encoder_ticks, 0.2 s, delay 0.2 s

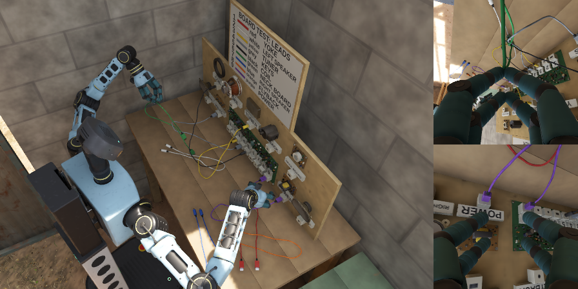R joints 115 97 -100 125 81 -60 -69, 496 -368 158, 71 13 -69, -18 98 0, 39, tips 19 -28 131, 19 28 131, -19 28 131, -19 -28 131. L joints 85 60 -41 95 116 -103 -120, 453 234 290, 14 -60 -79, 97 22 0, 0, tips 18 5 132, 19 -9 132, -19 -6 133, -19 5 133. Torso joints 555. Base. Camera -159 -811 1318, 45 49 -75, 73 -68 0
3358,3156,907,3468,2969,1366,1258,39,19,-28,131,19,28,131,-19,28,131,-19,-28,131,3016,2732,1577,3127,3373,873,680,0,18,5,132,19,-9,132,-19,-6,133,-19,5,133,555,0,0,2048

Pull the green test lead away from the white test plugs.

3359,3156,907,3467,2969,1365,1258,40,19,-28,130,19,28,131,-19,28,131,-19,-28,131,3092,2714,1606,3075,3435,845,724,0,18,-6,126,19,8,124,-19,13,123,-19,-14,123,555,0,0,2048
